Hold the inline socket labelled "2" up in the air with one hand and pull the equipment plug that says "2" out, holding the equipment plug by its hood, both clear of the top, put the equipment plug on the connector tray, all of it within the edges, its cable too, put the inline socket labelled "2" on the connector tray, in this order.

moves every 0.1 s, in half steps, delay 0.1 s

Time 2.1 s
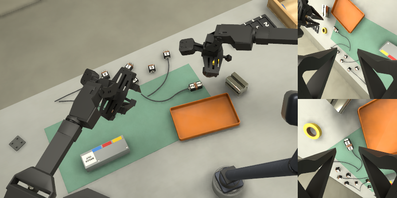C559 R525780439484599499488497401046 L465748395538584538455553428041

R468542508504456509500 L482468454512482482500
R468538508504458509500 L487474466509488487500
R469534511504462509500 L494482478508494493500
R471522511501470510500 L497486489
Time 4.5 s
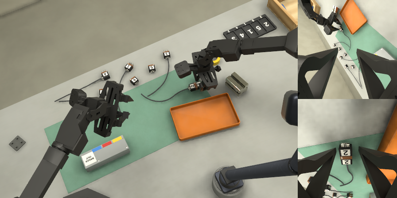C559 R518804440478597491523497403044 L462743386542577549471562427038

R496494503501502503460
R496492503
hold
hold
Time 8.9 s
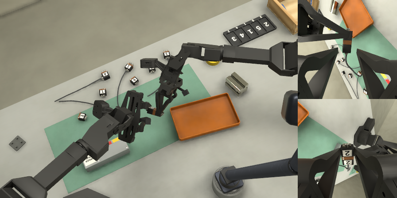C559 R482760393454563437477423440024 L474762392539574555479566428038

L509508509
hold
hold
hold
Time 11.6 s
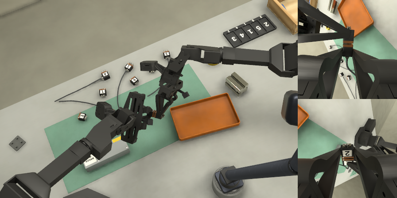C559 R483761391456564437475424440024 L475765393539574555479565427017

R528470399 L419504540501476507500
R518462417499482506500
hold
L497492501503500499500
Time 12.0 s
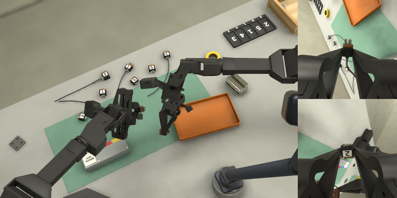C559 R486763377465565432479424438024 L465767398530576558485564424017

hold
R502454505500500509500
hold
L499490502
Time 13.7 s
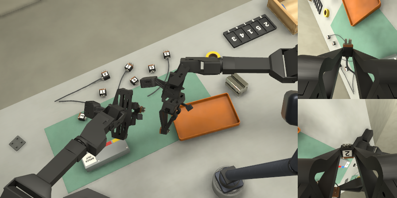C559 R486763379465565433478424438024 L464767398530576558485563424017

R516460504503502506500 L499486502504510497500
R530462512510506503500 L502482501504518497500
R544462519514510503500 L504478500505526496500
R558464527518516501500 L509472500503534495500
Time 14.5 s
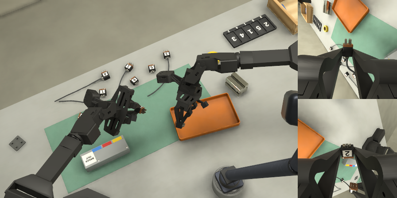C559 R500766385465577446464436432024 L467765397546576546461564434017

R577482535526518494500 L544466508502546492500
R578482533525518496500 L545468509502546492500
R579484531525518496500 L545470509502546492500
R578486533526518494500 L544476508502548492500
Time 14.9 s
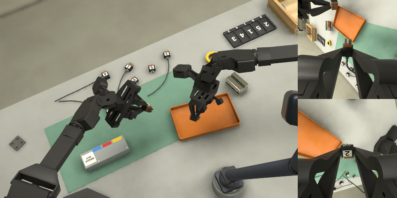C559 R512769391467586461452449428024 L473762397559575531446565447017

R578488533526518494500 L545480506501548494500
R577488535524516493500 L545482506503548495500
R577488535526516494500 L543482505503548495500
R577490538526516494500 L543482505503550495500
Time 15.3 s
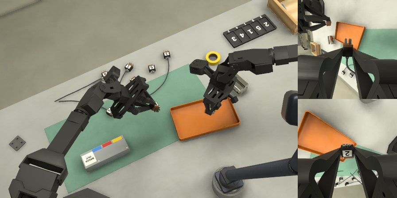C559 R525771397471593477441464428024 L479762397566574513434566464017

R577492538527518492500 L542484502503550495500
R577492538525518491500 L544484503503550495500
R578494536525518491500 L545484502503550495500
R580496537525516491500 L546484503503550495500
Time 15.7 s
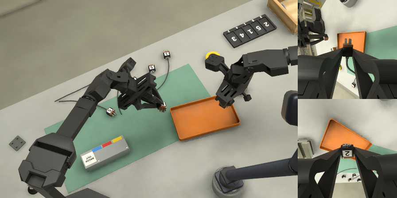C559 R537773403477597493431479431024 L485762397568573494427567484017

R580496537525516491500 L544484503504550493500
R577498538524514490500 L544484503504552493500
R577500538523514492500 L541484504505552496500
R574502536520512493500 L542484502505552496500
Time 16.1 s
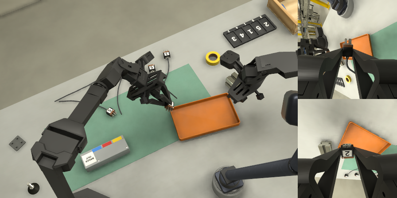C559 R550775409485599508423493436024 L492761397566571475427568505017

R568502530515510497500 L543484501505552496500
R556500523 L540486501505550496500
R542496519506502501500 L539486503505550496500
R524490515 L538486502505550496500
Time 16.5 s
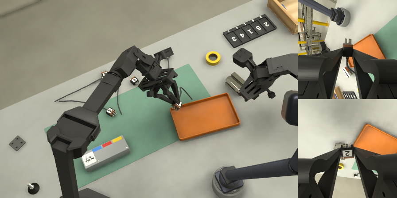C559 R561778414490598516420501440024 L498761397557571458432569525017

L538486500505552496500
L537486500505552496500
L538486500505552496500
L538486500505552496500
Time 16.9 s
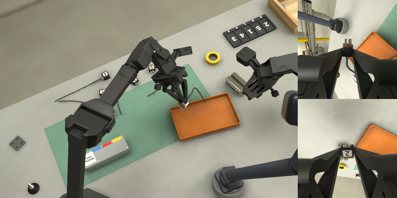C559 R563778415490598517420502440024 L504761397544571444443570544017

L538486502505552496500
L534488500506546494500
L530488500508538490500
L523486499508524489500
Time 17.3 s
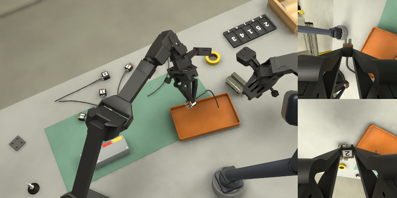C559 R563778415490598517420502440024 L509761398528571435457570558017

L516484500508514489500
L511484501508508490500
L506484501
hold
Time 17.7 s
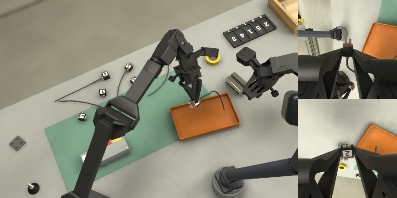C559 R563778415490598517420502440024 L512761398526572435465570563017

hold
hold
hold
hold
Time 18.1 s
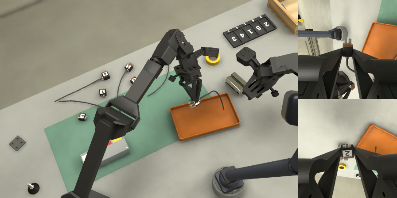C559 R563778415490598517420502440024 L512761398525572435465569563017

L502492496
L502504496
L504524497
L503538499
L501552498
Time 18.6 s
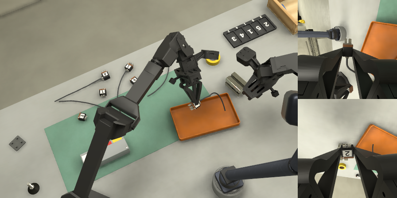C559 R563778415490598517420502440024 L512766398525571434466570562017

L497562496504500497500
L491566495503502499500
L484564496502504501500
L479568497500504504500
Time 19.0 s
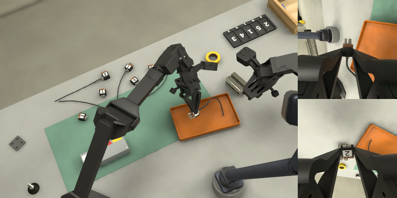C559 R563778415490598517420502440024 L511781398524570433465571562017

L474572497498504508500
L471576495494504511500
L473570495495504509500
L480558496496504507500
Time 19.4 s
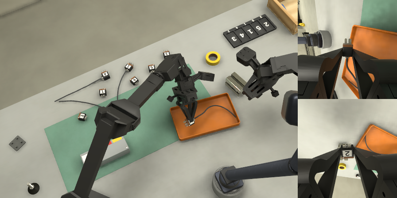C559 R563778415490598517420502440024 L507793397518570431464570561017

L488544498
L494530499
L497518501
hold
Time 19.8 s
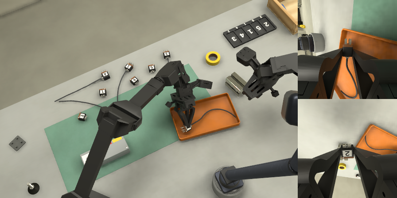C559 R563778415490598517420502440024 L505801396515569429463570561017

hold
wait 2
L502490505
L505486507504500497510
L505484507504500497506
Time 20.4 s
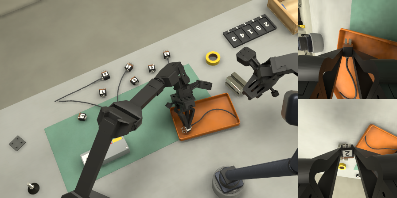C559 R563778415490598517420502440024 L505802396515569429463570561017

hold
hold
L505484507505500498503
L504484509509500500500
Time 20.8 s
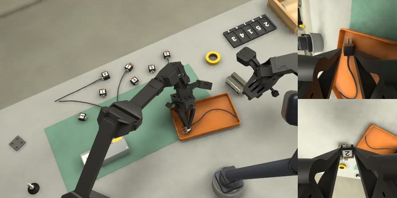C559 R563778415490598517420502440024 L505802396515569430462570561023

L503484511513500500503
L502482513520500504500
L502478513527500505503
L500476516532500508500
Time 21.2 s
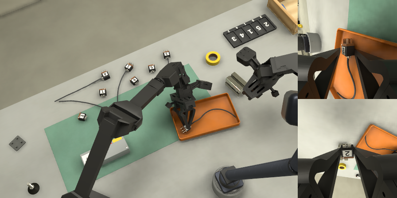C559 R563778415490598517420502440024 L505803397513572432460567563028

L496476523535500510503
L493474526535500510500
L490472526534498512500
L492456523535498510500
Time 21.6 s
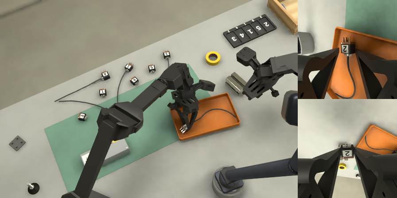C559 R563778415490598517420502440024 L505803398507582443457554572034

R496488503 L495436518534498509500
R489492499500500504500 L495406509528500506500
R481496494500502504500 L491384500521502503500
R458506486497504505500 L473376492
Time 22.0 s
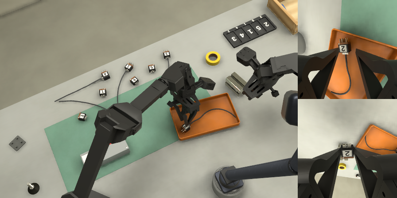C559 R563778415490598517420502440024 L503800400500590456452539578034

R433518477497506505500 L448378487511500497500
R405528469495506504500 L418394483
R389536462494508503500 L394410481
R381540460494508503500 L378424481
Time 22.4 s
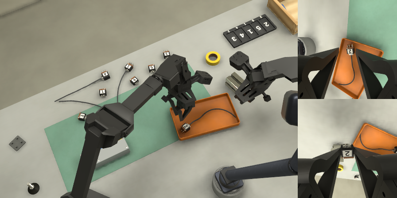C559 R556782412491598516418502443024 L496785398498591459452535581034

R381540463493508505500 L376434480
R396532466494508506500 L384442478
R415522472495506504500 L400448479
R441510479 L425456482
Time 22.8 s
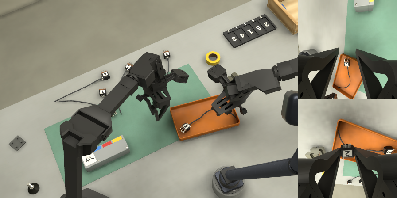C559 R539790406492599513415500447024 L477777394499591460452535580034

R461502488498502504500 L448462487
L470470493
L485476494
R490488497
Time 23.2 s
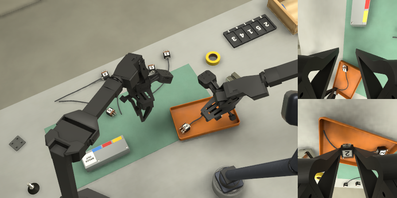C559 R532793404492599512414499448024 L467774392499592460452535580034

hold
hold
R490494497
R491502500
R490518501
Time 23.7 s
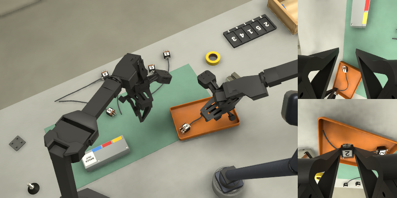C559 R532793404492599512414499449024 L466774392499592460452535580034

R491532504
R497544505
R499544506
R499536506
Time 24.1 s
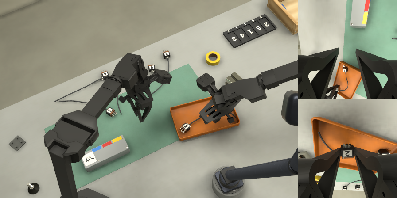C559 R531798404492599511414499448024 L466774392499592460452535580034

R497526505
R497514505
hold
R496498503501502503500
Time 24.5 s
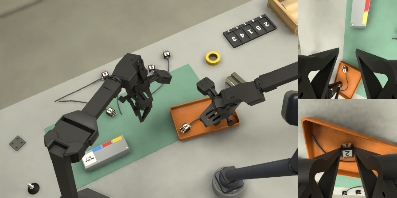C559 R532804404492599511414499448024 L466774392499592460452535580034

R496496503
hold
hold
R495490502
R494484503501500503515
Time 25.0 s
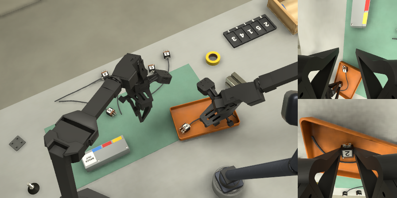C559 R532804404492599511414499449024 L466774392499592460452535580034

hold
hold
R492484502502500505500
R490482501
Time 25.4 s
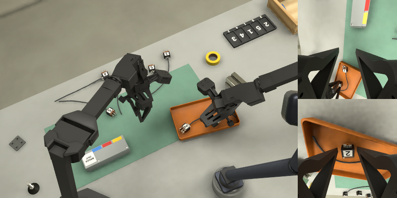C559 R532804404492599512414499449039 L466774392499592460452535580034

R490474501
R490462501
R492438502
R493412501
R500390504
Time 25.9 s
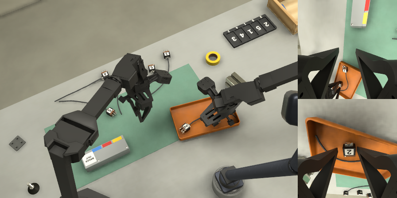C559 R533802405494599512414501449039 L466774392499592460452535580034

R514382508
R534384516
R551392523
R563406527
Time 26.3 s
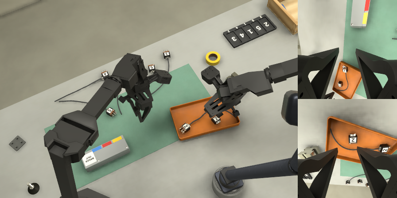C559 R536788406492599512414500449039 L466774392499592460452535580034

R564422526
R550440521
R538456514
hold
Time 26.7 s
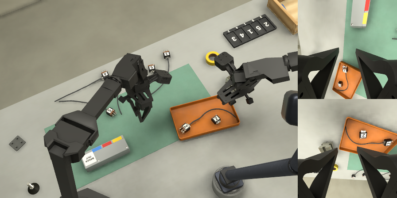C559 R545778410492599512414499449039 L466774392499592460452535580034

R511476504
hold
hold
hold
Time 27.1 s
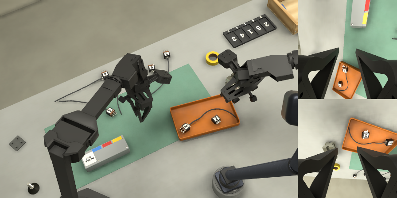C559 R547777410492599512414499449039 L466774392499592460452535580034

R501482503
hold
hold
hold
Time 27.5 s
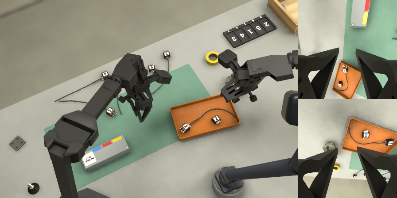C559 R547777410492599512414499449039 L466774392499592460452535580034

hold
hold
hold
hold
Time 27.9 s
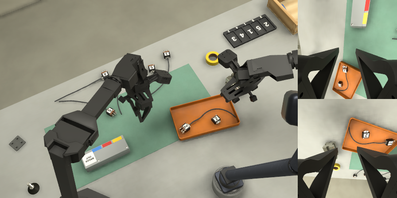C559 R547777411492599512414499449039 L466774392499592460452535580034

done
